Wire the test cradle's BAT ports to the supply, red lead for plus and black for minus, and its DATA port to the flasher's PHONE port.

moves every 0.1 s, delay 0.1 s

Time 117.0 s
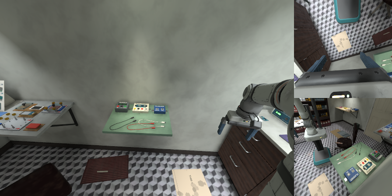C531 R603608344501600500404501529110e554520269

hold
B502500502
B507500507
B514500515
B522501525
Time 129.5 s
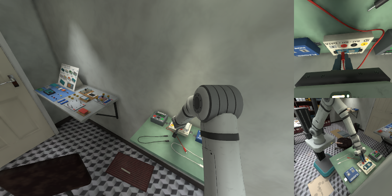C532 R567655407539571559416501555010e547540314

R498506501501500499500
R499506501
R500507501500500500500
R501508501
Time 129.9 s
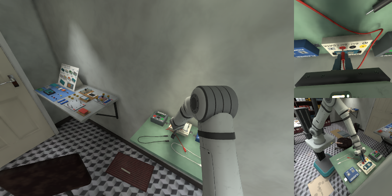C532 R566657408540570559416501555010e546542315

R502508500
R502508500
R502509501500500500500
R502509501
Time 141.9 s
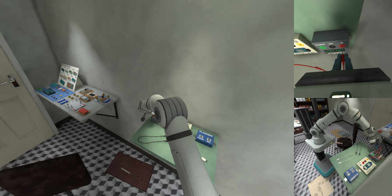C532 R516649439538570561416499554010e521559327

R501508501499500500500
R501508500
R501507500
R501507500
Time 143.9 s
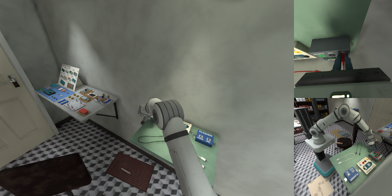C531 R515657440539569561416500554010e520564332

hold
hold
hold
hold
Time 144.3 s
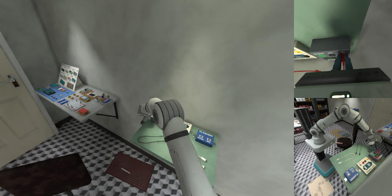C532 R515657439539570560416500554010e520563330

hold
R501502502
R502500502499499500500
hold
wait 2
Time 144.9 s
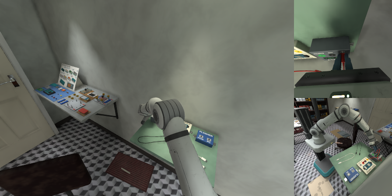C532 R516657439538571560416501553010e520563330

R501500501501500500514
hold
hold
R502501501
hold
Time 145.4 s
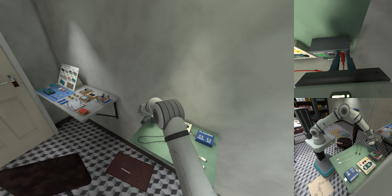C532 R515656439538570560416500553024e520563330

hold
R499500497
R496497492
R495494488498498498500
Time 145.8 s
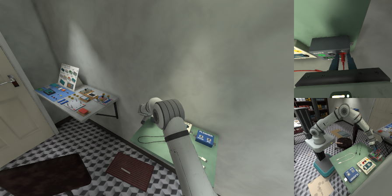C532 R515656438538570560416500554024e520562328

R497494486495495494500
R501496484490490489500
R505498480485485483500
R509497478482481479500
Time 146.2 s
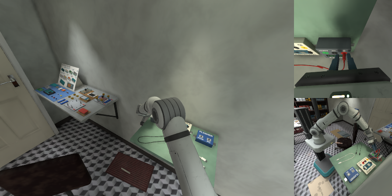C532 R514654432540571557412515544024e519557325

R510499477479480477500
R512500478478480477500
R513501479477479478500
R514501479476479480500
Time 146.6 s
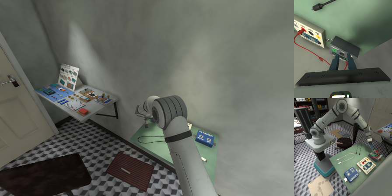C532 R518653423549572549415551509024e519554322

R514501478475480480500
R513502479474480481500
R513503479473480482500
R514504480473480484500
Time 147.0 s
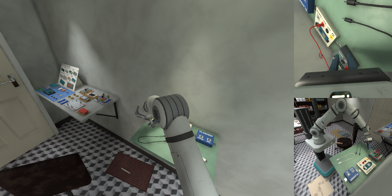C532 R523653414556573538435568465024e520553321

R515504480472480485500
R515505480471480486500
R514506480471480487500
R514507481471480488500
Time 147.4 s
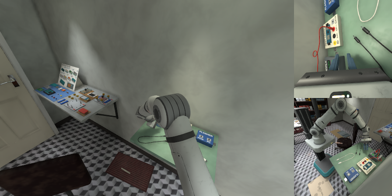C532 R528654406562574526464557426024e520552321

R513507482470481489500
R513509483470482491500
R511510485471483493500
R510512488476486494500
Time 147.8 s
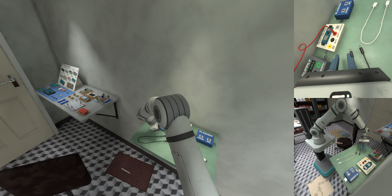C532 R533657398568572513494523403024e520554323

R507513492482490496500
R504514496489494498500
R503513499
R502510500
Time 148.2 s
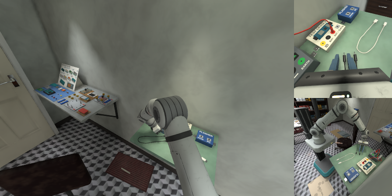C532 R535661395570571506507501400024e520557325

R501508500500500500500
hold
hold
hold
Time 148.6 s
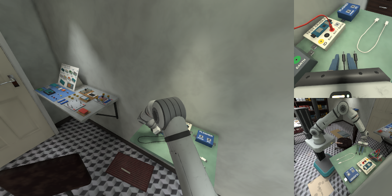C532 R535664395570571506507501400024e520558326

R502507500499502500500
R503513500499504500500
R503516500
R502514500
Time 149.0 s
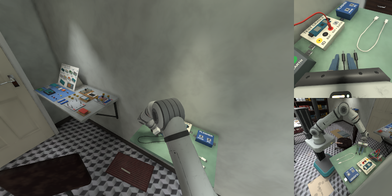C532 R535667395571571503504500400024e519561328

R501512500
R501509500
R501506500
hold
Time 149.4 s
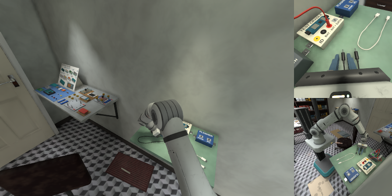C532 R535670395571571503504501400025e519563329

hold
R501506500499500500475
hold
hold
hold
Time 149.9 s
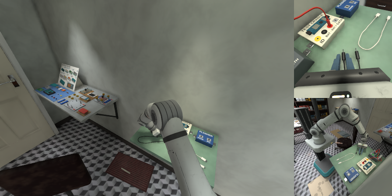C532 R535670395571570503504501400011e518563329

hold
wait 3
R502494500500501503500
R501483501502503506500
R499475505504506512500
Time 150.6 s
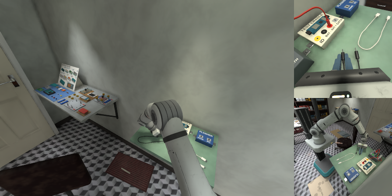C532 R535668395570571503503501400010e520560327

R497476507504508518500
R496480511505510522500
R496483512505511523500
R495486513506510523500
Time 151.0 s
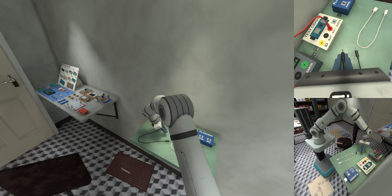C532 R533658398550587501490507401010e528552323

R494487514506510523500
R494489515507510523500
R494490516507510523500
R494491517508510523500
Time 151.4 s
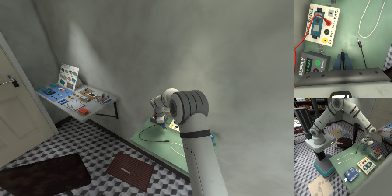C532 R531653404521598505473510404010e536548321

R494491518508510523500
R494491519509511523500
R494492521510512522500
R494493522510513521500
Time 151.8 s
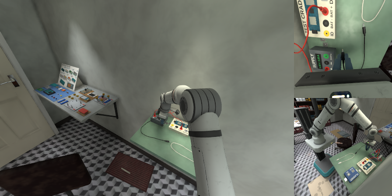C532 R528648411491598516456510411010e543545319

R494493523510513521500
R495493524511514520500
R496494525512516519500
R497495526512519518500
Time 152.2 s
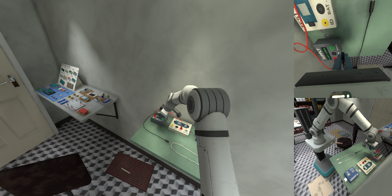C532 R525645421469589534438508422010e547545319

R498497526511520517500
R499500524509520514500
R499503521507518511500
R500506515505515508500
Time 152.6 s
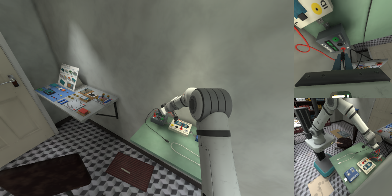C532 R524643430464575555418502443010e547547321

R501509510502510505500
R501511505501505502500
R501511502
R501510500
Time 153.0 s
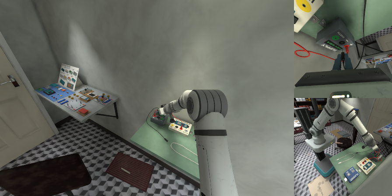C532 R524646434467571562411499454010e546549322

R502507500
hold
R501502500
hold
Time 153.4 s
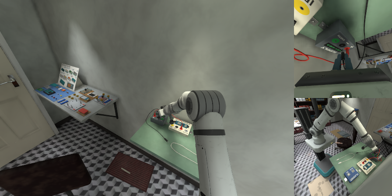C532 R524648434467571562412499453010e547549323

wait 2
R502504499
R502507499
R502508499501501499500
R501508500
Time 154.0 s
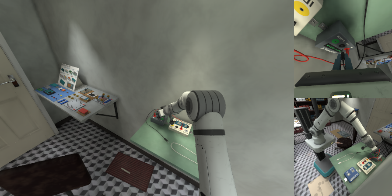C532 R524649434467571562411499454010e546550324

R501508500
R501508500
R501508500
R501508500
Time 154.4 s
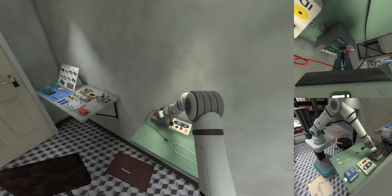C532 R524652434468571563411500454010e546551324

R501508500
R501509500
R501509500
R501510500
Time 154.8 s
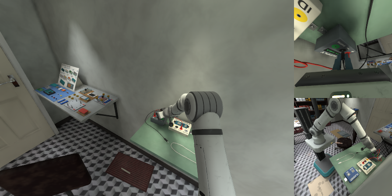C532 R524654434468570563411501454010e546552325

R501510501
R500511501
R500513501
R500514502
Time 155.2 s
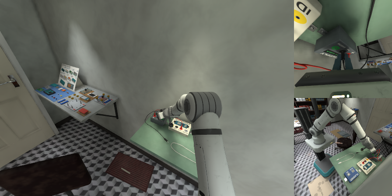C531 R524655434468570564411501454010e546552327

R500515502
R500515502
R499517502
R499518502
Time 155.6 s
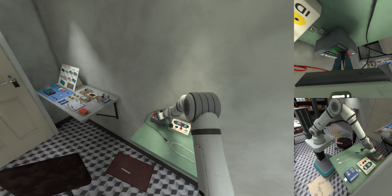C531 R524656435467569564411501454010e546553328

R501504502499500500500
hold
hold
R501504501
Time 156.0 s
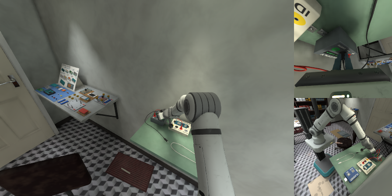C532 R524655434467569564411500454010e546553326

hold
R501504501499500500500
R501504500
R500502500498500500500
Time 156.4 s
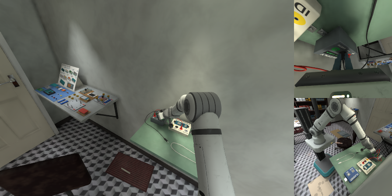C532 R524655434467570564411500454010e546553326

R500501500
R500500500
R500500500500500500500
hold
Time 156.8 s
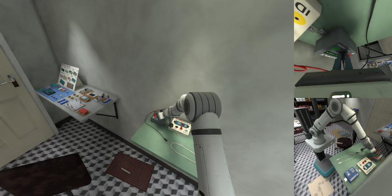C532 R524655434468571563411500454010e546552326

hold
R500501500500499500515
R501501499
R503498495
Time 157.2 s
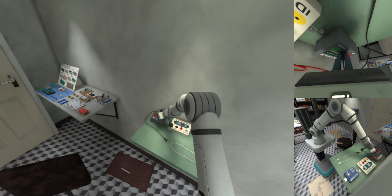C532 R524655434468571563411501454017e546552326

R506496489500500501500
R507494484498498503500
R506494481495496506500
R504496477490492509500
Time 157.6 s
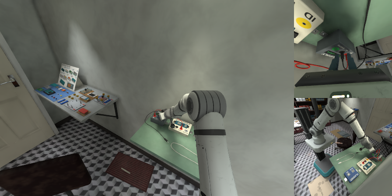C532 R526653428463571560413496451025e548549323

R502498472486489511500
R501500469481487510500
R501501470479487507500
R502503471477488503500
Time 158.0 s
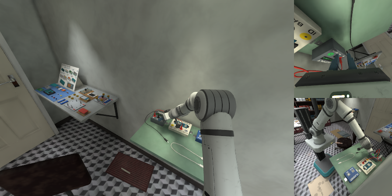C532 R526651416446576535423473442025e553548322

R503505472476489499500
R503505474477489495500
R503505476477490492500
R504505477478491488500
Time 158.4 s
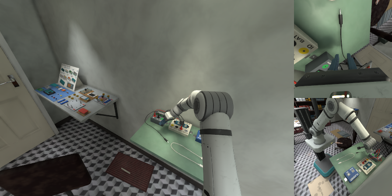C532 R526653405448585501430458443025e553552325

R506505479479493486500
R506505480481494484500
R506505482482495482500
R506506483482495481500
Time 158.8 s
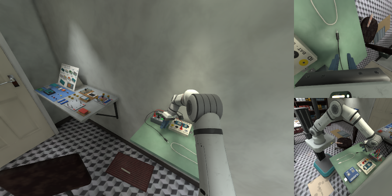C532 R528654397469591473425459448025e548557329

R507506484483496480500
R507506485485497479500
R507505486487497478500
R506506487487498477500
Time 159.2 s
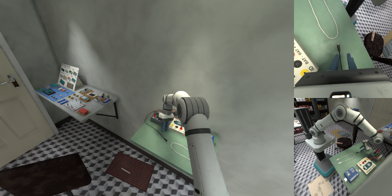C532 R531656390497588453417472452025e541563334

R507507489488498476500
R506508491490498477500
R506508491492498479500
R505509493493499484500
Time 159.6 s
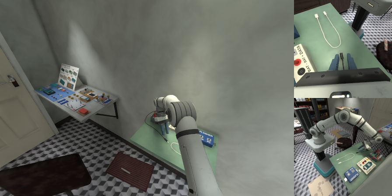C532 R533658386525577441412493453025e534571338

R504511496495499489500
R502512498497500494500
R501512499
R501509500
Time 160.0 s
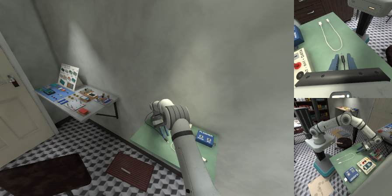C532 R533662385533571437412500453025e531576340

R502506501
hold
R501502500
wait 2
R501504500500495500500
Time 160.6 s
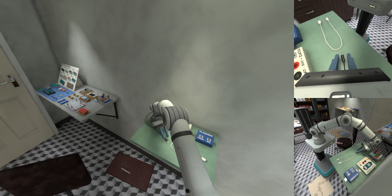C532 R533663385533571438412500453025e531577340

R502507500500491500500
R501508500500489500500
R502509501500490500500
R502511501500494500500
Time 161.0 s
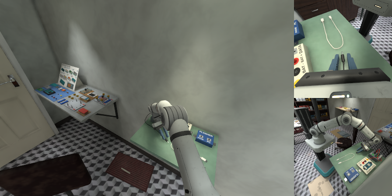C532 R533665385540571442418500443025e528576340

R502513501
R502512500
R501509500
R501505500
